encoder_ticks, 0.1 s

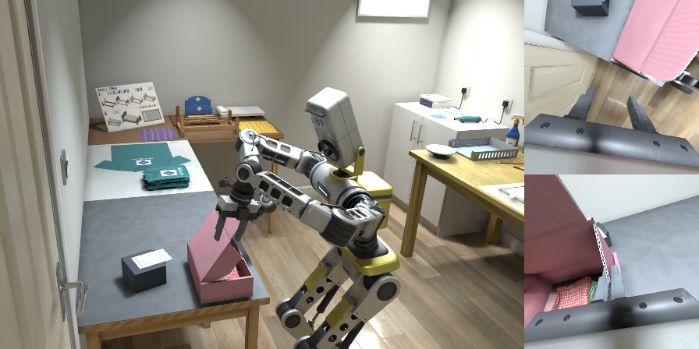R joints 112 18 -123 124 -150 84 124, 489 -50 124, 90 1 -43, 0 -100 -2, 2. L joints 114 46 -88 89 -84 97 -34, 509 236 259, 27 -1 -96, -94 -21 -26, 58. Torso joints 296. Base. Camera 772 1433 955, -27 -89 -38, -96 27 4
3320,2249,654,3464,345,2999,3460,2,3344,2568,1046,3060,1093,3157,1657,58,296,0,0,2048

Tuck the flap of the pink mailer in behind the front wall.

3319,2250,655,3460,352,2994,3457,0,3346,2465,1047,2938,1124,3215,1537,62,296,0,0,2048
